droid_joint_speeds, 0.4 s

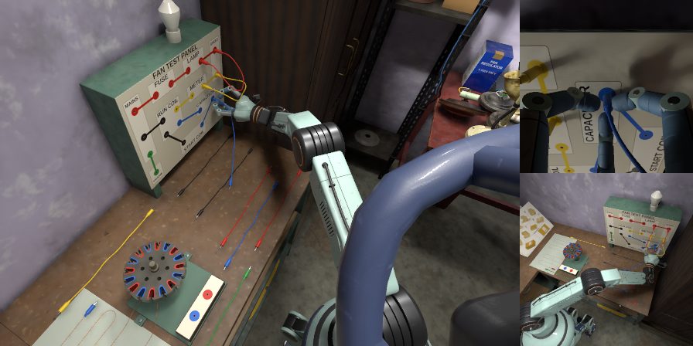R joints 48 60 62 -58 -61 -103, 657 -485 196, 100 2 -1, -2 50 -87, 15, tips 0 -16 132, 14 8 132, -14 7 132. Torso joints 265. Base. Camera 140 236 852, 26 -58 -77, -88 -46 5

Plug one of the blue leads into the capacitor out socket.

[0.01, -0.02, 0.08, 0.08, -0.05, -0.10, 0.90, 0.000, -0.003, 0.005, 0.008, 0.006, 0.006, -0.007, 0.005, 0.006, 0.000, 0.000, 0.000, 0.000]
